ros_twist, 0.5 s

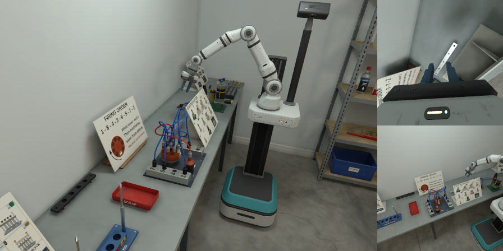R 209 -586 1081, 16 -28 -95, -50 80 -32, 31. Base. Camera 1935 -61 1716, -86 -24 -45, -30 95 6

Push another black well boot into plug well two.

twist: {linear: {x: -0.119, y: -0.041, z: -0.005}, angular: {x: 0.25, y: -0.15, z: -0.37}}
gripper: {position: 0.033}
cmd_vel: {linear: {x: 0.000, y: 0.000}, angular: {z: 0.000}}
